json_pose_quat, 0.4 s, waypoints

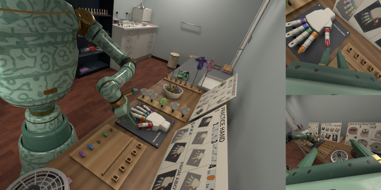R 370 -356 361, 69 70 -20, 72 -70 5, 110. L 511 188 87, 45 39 -80, 65 -76 0, 24. Base. Camera 802 -255 572, -44 73 -53, 78 60 18
{"right": {"position": [0.370, -0.356, 0.361], "rotation": [0.229, -0.706, -0.316, -0.591], "gripper": 0.110}, "left": {"position": [0.511, 0.188, 0.087], "rotation": [0.111, -0.891, -0.330, -0.293], "gripper": 0.024}, "base": [0.000, 0.000, 0.000]}

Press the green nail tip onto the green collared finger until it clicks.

{"left": {"position": [0.456, 0.104, 0.085], "rotation": [0.038, -0.944, -0.104, -0.310]}}
